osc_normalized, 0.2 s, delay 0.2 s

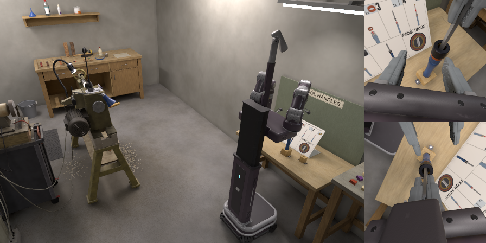R 436 69 368, -8 10 -99, 74 68 1, 10. L 415 137 310, 62 -55 -56, -67 -74 -1, 66. Base. Camera -1439 -1228 1524, 42 76 -49, 88 -48 0

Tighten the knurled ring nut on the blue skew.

[-0.001, -0.010, 0.000, 0.004, 0.002, 0.610, 1.00, 0.062, 0.197, 0.190, -0.007, -0.008, 0.232, -0.39, 0.000, 0.000, 0.000]
